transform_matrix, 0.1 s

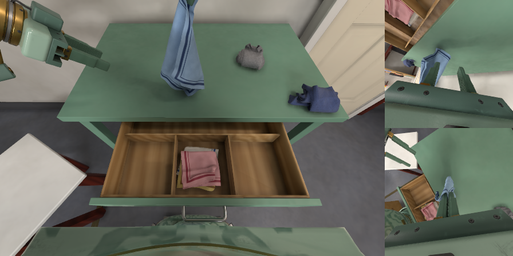R 593 3 1064, 14 44 -89, 95 -31 0, 2. L 523 218 970, 39 -54 -75, 81 59 0, 44. Base. Head 0 60. Camera 212 1 1186, 50 0 -87, 0 -100 0
right matrix: 0.274 0.952 0.139 0.593 0.845 -0.307 0.438 0.003 0.459 -0.003 -0.888 1.064; gripper: 0.002
left matrix: -0.442 0.809 0.387 0.523 0.606 0.587 -0.537 0.218 -0.662 -0.003 -0.750 0.970; gripper: 0.044
base: 0.000 0.000 0.000
head: 0.001 1.047

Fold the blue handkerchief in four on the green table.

right matrix: 0.274 0.952 0.139 0.593 0.845 -0.307 0.438 0.003 0.460 -0.003 -0.888 1.063; gripper: 0.000
left matrix: -0.429 0.819 0.380 0.522 0.611 0.573 -0.546 0.227 -0.666 -0.002 -0.746 0.972
